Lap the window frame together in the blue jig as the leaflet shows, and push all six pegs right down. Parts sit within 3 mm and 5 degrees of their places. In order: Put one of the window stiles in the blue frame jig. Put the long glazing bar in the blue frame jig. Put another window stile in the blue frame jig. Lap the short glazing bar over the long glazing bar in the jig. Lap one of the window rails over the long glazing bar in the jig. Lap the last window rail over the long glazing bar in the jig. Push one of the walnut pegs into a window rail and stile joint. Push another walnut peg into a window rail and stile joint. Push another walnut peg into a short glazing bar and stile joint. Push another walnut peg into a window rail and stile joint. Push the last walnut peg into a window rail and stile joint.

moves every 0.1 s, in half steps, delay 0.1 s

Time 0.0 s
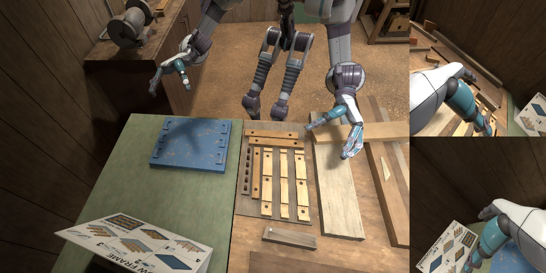C552 R450641418498532405400501503119t521486652i530630654m506630655e452694555 L584667363425545452445498583119t521513652i530370654m506370654e656712491

hold
R500494500e521512494 L500494500e487502502
R500482500e565532479 L500484500e464500506
R500468500e597536469 L500468498e448490509
R502456500e610522465 L498456498e442478508
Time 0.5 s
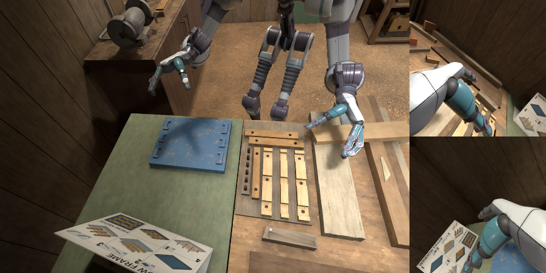C552 R450638418498533405400501502119t521486652i530630654m506630655e457696553 L584664363425545452445498583119t521513652i530370654m506370654e653712492

R502444500498500502500e607506459 L498444500498500502500e442468504
R500438500e600496451 L500438500e447468499
R500444500e583484460 L500444500e456466498
R500450498e568474472 L500450500e464460499
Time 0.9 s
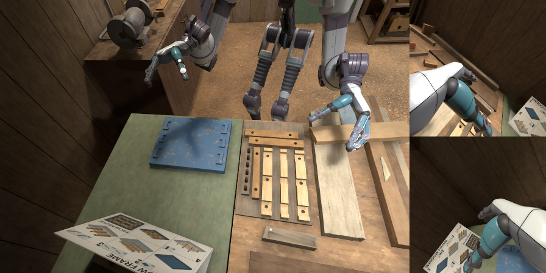C552 R450626418498532405400500502119t521486652i530630654m506630655e477698545 L584652363425544451445499583119t521513652i530370654m506370654e641707492

R500454500e562468481 L500454500e468458506
R500452502498502502500e562464483 L500452500e470456507
R502454500e562462485 L500454500e470454509
R502454500e564460481 L500454500500500500500e468454508
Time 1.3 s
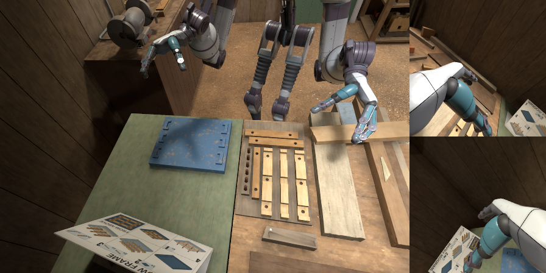C552 R450616418498531405400499502119t521486652i530630654m506630655e490692540 L584642363425544451445499583119t521513652i530370654m506370654e635698493

R500454500e562456483 L500454500e468454510
R500458500e566456484 L500456500e465452512
R500460500e573454481 L500458502e465452514
R502466500e581454480 L500464502e463452516
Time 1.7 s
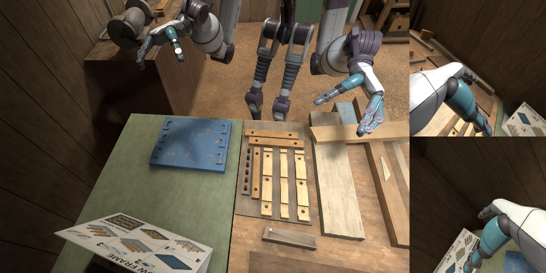C552 R450607418497531405400499502119t521486652i530630654m506630655e503683536 L584633363425544451445499583119t521513652i530370654m506370654e628689495

R502480500502500498500e582454486 L502478500502500498500e463454522
R500500500e582466486 L502496502e465466524
R500510500502502498500e566484484 L500508502504500499500e474484518
R500516500502502498500e537498486 L500514502e486498508
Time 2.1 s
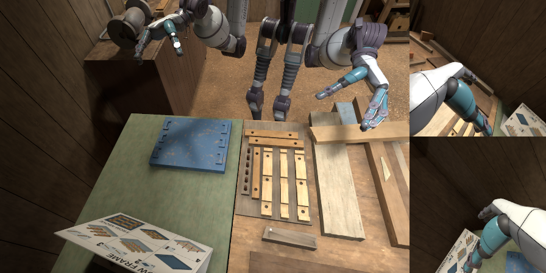C552 R450603418498532405400500502119t521486652i530630654m506630655e518674533 L584629363425544451445498584119t521513652i530370654m506370654e621680499

R500498498
hold
R500496500500500500500
hold
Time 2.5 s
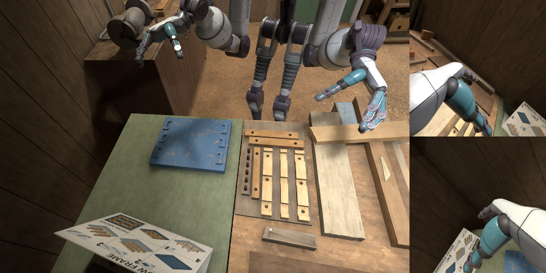C552 R450605418498532405400501503119t521486652i530630654m506630655e523674531 L584631363425545452445497583119t521513652i530370654m506370654e619679500

Li498500500m500515500
Li495500500m500548488
Li493500499m502569459
Li494500499m503555442
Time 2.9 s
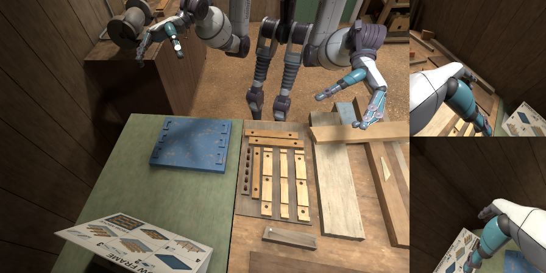C552 R450605418498532405400501503119t521486652i530630654m506630655e523674531 L584630363425545452445497583106t521514652i526371653m506404649e619679500

Lm503526453
Lm501506478
Lm500501494
hold
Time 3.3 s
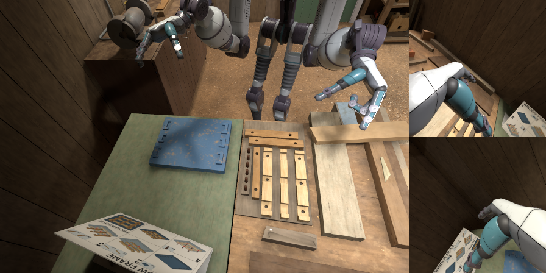C552 R450605418498532405400501503119t521486652i530630654m506630655e523674531 L584630363425545452445497583085t521514652i522371653m509445594e619679500

R497498504 L498502500500498498500t500498501i500509502
R489498518e465504526 L496520499503492496500t500495501i500513502e506500511
R477498536e431506556 L491542496505484495500t500492501i500514501e514502521
R465498559e400504590 L485568495507476493500t500489501i500512500e521502528
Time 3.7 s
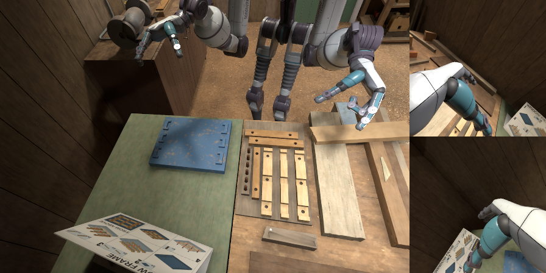C552 R449605420498532405400501503119t521486652i530630654m506630655e521675533 L584633363427547450442497581078t522511652i522381654m508445593e619679500

R458496574e386496609 L479580494510470492500t500488501i500510500e520500524
R455498577e396492611 L479590494512466492500i500510500e521500516
R458500572e432492591 L479592490512464490500t500495498i500511500e522500502
R468500553e466494561 L482596489512464490500t500494499i500511500e523500486
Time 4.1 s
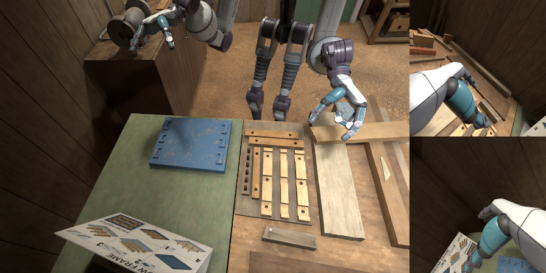C552 R441605434497532405400501503119t521486652i530630654m506630655e501674553 L581650361442555440426495567057t522498654i522395654m508445593e624680505

R479498535e485496538 L482594489512466490500t500492499i500511500e524498470
R491498517e493498517 L482594489512466490500t500490500i500505500e526496456
R497500506e497500506 L478594488512466490500t500489500i500504500e523494439
L478594488514466490500t500489500e520492426
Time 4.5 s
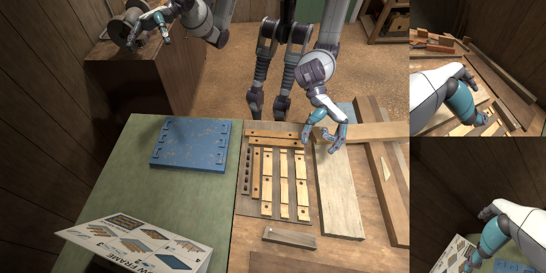C552 R438604441498532405400501502119t521486652i530630654m506630654e496674562 L578670359462563433412496547042t522488653i522406654m508445593e629679500

L480594488514466490500t500495500i499500500e515488417
L480592486514468492500t500493500i501509499m500500498e510484410
L484588489512472492500t499500500i500501500m500500499e503484415
L491576492509482494500t500497500e497490449
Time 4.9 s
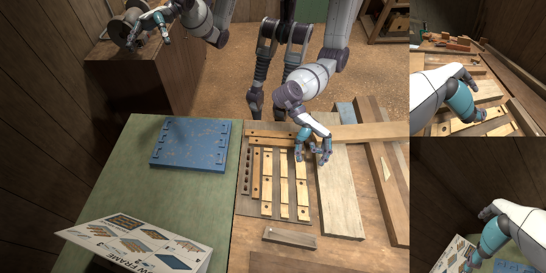C552 R437604441498532405400501503119t521486652i530630654m506630654e496673562 L575690356482570431403499525030t522479653i522411654m508445592e632677485

L494556497505492497500t500495500i500502500e493496482
L498530498t501485498i501514498m500500497
L500514500502500500500t500499500i500499500m500500501
hold
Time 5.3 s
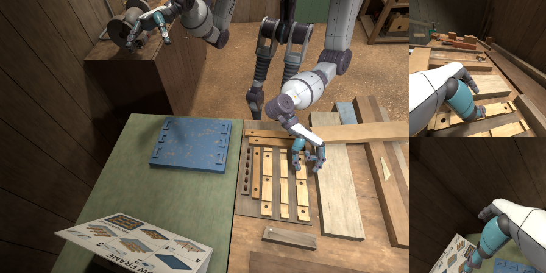C552 R437604441498532405400501502119t521486652i530630654m506630654e496674562 L574700356488572432402501519018t522470652i523417653m509446591e631676479

hold
Lt500502501
hold
L500502500
L498520502
